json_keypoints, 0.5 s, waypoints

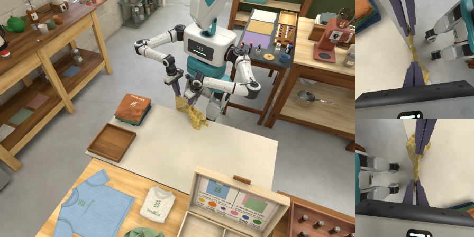R 374 -3 943, -3 27 -96, 99 -13 -7, 9. L 388 111 942, -10 -25 -96, -99 13 7, 2. Base. Camera 1256 697 2018, -50 -40 -76, -62 78 0
{"right": {"points": [377.8, -34.6, 1058.1, 359.7, -0.7, 943.5, 388.0, -4.5, 941.5]}, "left": {"points": [400.8, 140.8, 1058.1, 377.5, 112.5, 943.3, 399.0, 109.8, 941.7]}, "base": [0.0, 0.0, 0.000]}

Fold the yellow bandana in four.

{"right": {"points": [399.9, -37.9, 1032.6, 384.7, -4.2, 917.7, 410.0, -7.7, 916.2]}, "left": {"points": [422.7, 137.9, 1032.3, 402.7, 109.2, 917.1, 422.5, 106.7, 916.0]}}
